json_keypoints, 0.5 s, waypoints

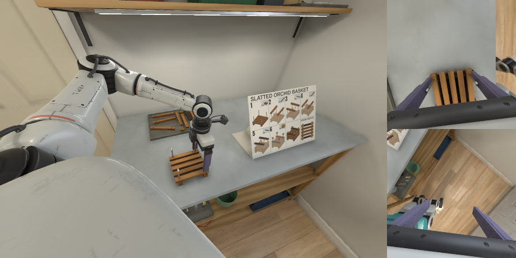R 367 -352 410, 0 0 -100, 0 -100 0, 128. L 418 284 49, 0 0 -100, -45 -89 0, 118. Base. Head 43 40. Camera 132 58 520, 56 52 -64, 68 -73 0
{"right": {"points": [366.6, -351.6, 530.2, 366.7, -277.5, 410.3, 366.6, -425.5, 410.2]}, "left": {"points": [417.9, 284.7, 169.0, 386.7, 223.2, 49.1, 449.1, 345.8, 48.9]}, "base": [0.0, 0.0, 0.000], "head": [0.751, 0.699]}

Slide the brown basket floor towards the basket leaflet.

{"right": {"points": [366.8, -351.5, 530.3, 366.8, -277.4, 410.4, 366.8, -425.4, 410.3]}, "left": {"points": [478.6, 228.8, 169.1, 452.0, 171.1, 48.9, 505.0, 287.1, 49.2]}, "base": [-0.2, 0.0, 0.000]}
